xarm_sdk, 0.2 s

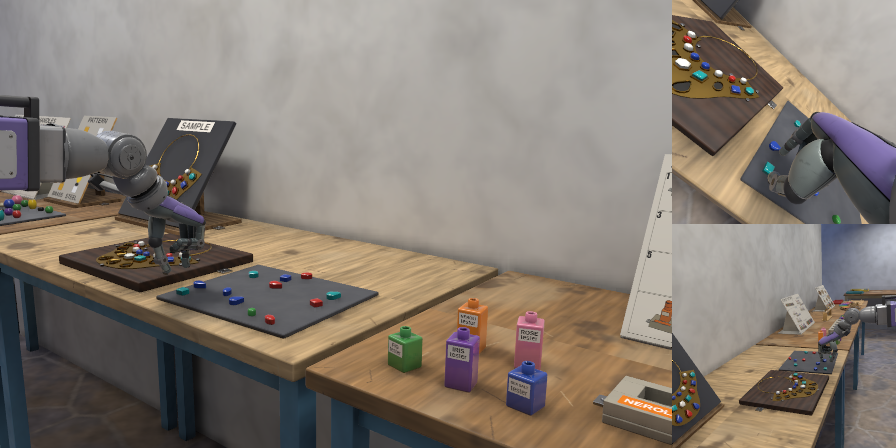R 655 -80 65, 1 0 -100, 99 -10 1, 11, tips 15 26 122, 16 68 123, 6 36 87, -9 32 78, -18 32 70. Base. Camera -114 -868 363, 84 51 -21, 52 -86 0
arm.set_servo_cartesian([654.6, -79.7, 65.1, 179.7, 0.0, 84.1])
arm.set_gripper_position(102)
arm.move_thumb(15.0, 26.1, 122.2)
arm.move_index(15.5, 68.2, 122.8)
arm.move_middle(6.3, 36.2, 86.6)
arm.move_ring(-8.8, 31.6, 78.3)
arm.move_little(-18.4, 32.0, 70.0)
base.move(0.0, 0.0, 0.0)

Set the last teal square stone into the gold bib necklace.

arm.set_servo_cartesian([651.0, -88.5, 50.7, 179.9, -0.1, 84.3])
arm.move_thumb(15.1, 26.3, 122.1)
arm.move_index(15.5, 68.4, 122.8)
arm.move_middle(6.3, 36.2, 86.7)
arm.move_ring(-8.7, 31.4, 78.2)
arm.move_little(-17.8, 32.2, 69.8)
